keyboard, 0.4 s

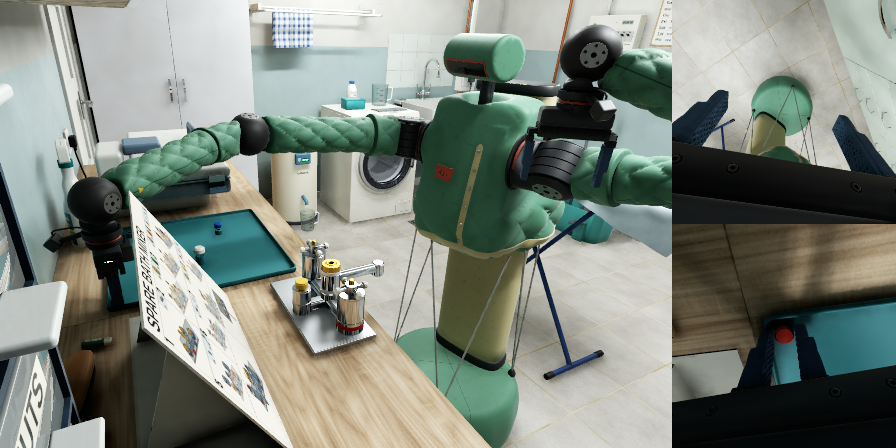R -439 497 732, 0 100 0, -52 0 86, 23. L 416 227 743, 0 100 1, -96 0 29, 110. Base. Camera 1384, 1 41 91, 100 -2 0

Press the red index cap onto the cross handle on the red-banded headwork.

R> a1 r1 w3 x6
